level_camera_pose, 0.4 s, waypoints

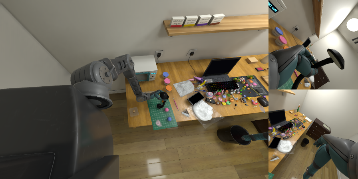R 446 370 6, 0 100 0, 100 0 7, 96, tips 15 -12 123, 21 106 124, 4 106 125, -13 107 122. L 267 739 299, 80 -12 -58, -58 6 -81, 13, tips 15 -30 124, 21 -58 126, 4 -58 125, -12 -56 122. Base. Camera 899, 0 89 46, 100 0 0
R611592251500600500600500507096t500500500i500500500m500500500r500500500 L567685325580488442442506419013t500500500i500500500m500500500r500500500 B500500500

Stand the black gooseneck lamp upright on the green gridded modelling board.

R611592252 L567686325580487442442505419000t502482494i499510496m500504498r501505498
